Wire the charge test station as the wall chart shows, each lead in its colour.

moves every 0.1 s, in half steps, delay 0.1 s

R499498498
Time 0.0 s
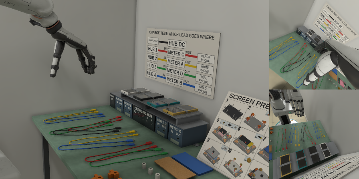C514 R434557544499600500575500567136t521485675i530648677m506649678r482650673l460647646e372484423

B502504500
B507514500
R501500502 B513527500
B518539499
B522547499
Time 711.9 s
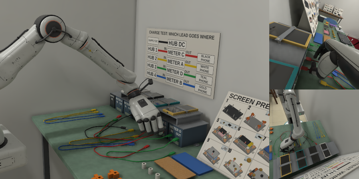C514 R529628545528595513542500409005t524547655i525586657m509562605r486557593l470556583e421512517

hold
Ri500495500
Rt500503500i500495500
Ri500495500
Rt500503500i501495500
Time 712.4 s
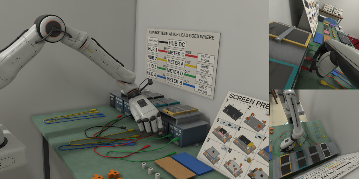C514 R529628545528595513542500409000t525553655i526579657m509562605r486557594l470555585e421512517

Rt500504500i501495500
Rt500504500i501495500
Rt500504500i501495499
Rt500505499
Rt500505499i500496498
Rt500501499i500500499
Rt500502498i500498498m500500499r500500499l500500499
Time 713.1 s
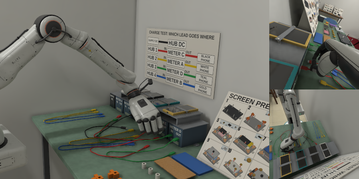C514 R529628545528595513542500409000t524557656i527574658m509562605r486557594l470555585e421512517

Ri500498498m500500498r500500498l500501498
Rm500500497r500500497l500500497
R490492494t500501499i500499499m500500497r500500497
R477480486t500497499i500504499m500499500r500500499l501500500
R461474478t500493500i499509500m499499502r500500502l500500502
R446476471500502500500t500493500i499509500m499500503r500500503
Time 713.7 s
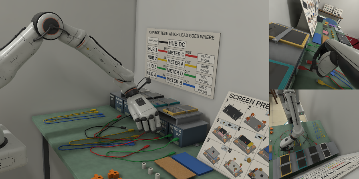C514 R526626543528595513542500409000t524555654i527576656m509562603r486557591l470556582e419509516

R435488466500506500500l500500502
R423500461500510500500m500500501
R413506458500512500500
R414506460500512500500
R420510460499510502500
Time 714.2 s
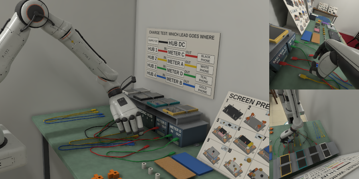C514 R506624533530595511535500406003t524549654i526584657m509562606r486557594l470555584e407499510

R427514460499508502500
R438514465
R450514468
R467510480
R485506492
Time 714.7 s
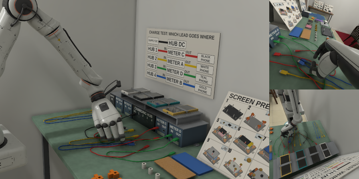C514 R489628524531595510531500405003t524549654i526584657m509562606r486557594l470555584e399493506

hold
R499500498
hold
hold
hold
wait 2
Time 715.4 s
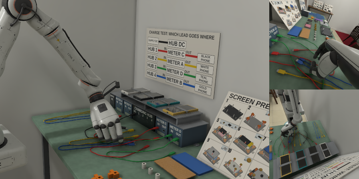C514 R488629523530595509531500405003t524549654i526584657m509562606r486557594l470555584e399493505

hold
R513516496
R528532494501500502500
R524534495
R508524500
R500512500
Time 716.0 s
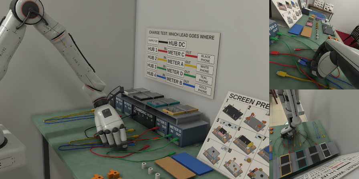C514 R492635523529595510531500405002t524549654i526584657m509562606r486557594l470555584e405496508

R498502499
hold
Rt500502501i500497500
Rt500505501i500495500
hold
Rt500499500i501495500
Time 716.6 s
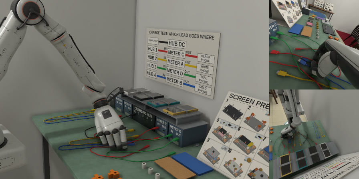C514 R492635523529595510531501405000t524551654i526582657m509562605r486557594l470555584e405496508

Ri501495500
Ri501495500
Ri500495499
Ri500495499
Ri500495499
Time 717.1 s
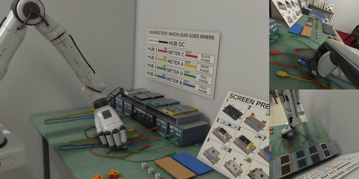C514 R492636523529595510531500405000t525551653i527575657m509561605r486557594l470555584e405496508

R498490492t500503500i501497498r500500499
R496482485t501511497i502491494m500500496r500501496l501501497
R487484468t502518493i503485490r500500496l501501496
R479492454t502518492i503484490m500500495r500500496
R468496447i503484490m500500495r500500496l501501496
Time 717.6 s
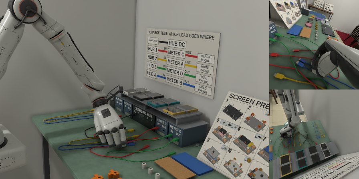C514 R491633519529595510531500405000t525555653i527571656m509562602r486557591l470556582e402494506

R462498444500502500500t501516492i503484490r500500496
R452498453500508500500m500500496r500501496l500501497
R444498462500516500500t502517492m500500496r500501496l500501497
R439500467498518501500i504483489m500500496r500501496l500501497
R438502470498516501500m500500496r499501496l500501497
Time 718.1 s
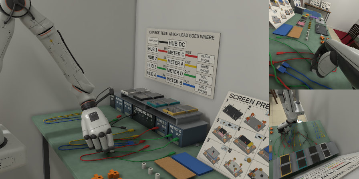C514 R480633506530595509525501403000t525556653i527571656m509562596r486558585l470558577e395490499

R441502475500514500500m500501496r499501497l500501497
R446500478500514500500r499502498
R455500481499512502500m500502498r500502498
R465502485499510502500m500501498l500500499
R483500492r500502499
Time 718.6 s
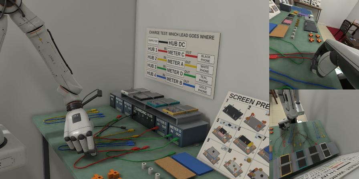C514 R465633499531595504512500401000t525556654i527571656m509563590r486560580l469559573e389487497

R495500495
R499500498
hold
hold
hold
R500500500
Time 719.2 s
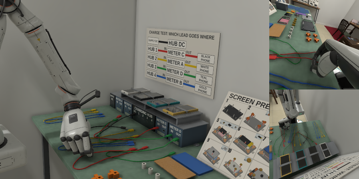C514 R462633498531595503510500401000t525556654i527571656m509564589r486561579l469559572e388487496

hold
R500500500
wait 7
R498496509500494500500
R495492520500490500500
R495490528500486500500
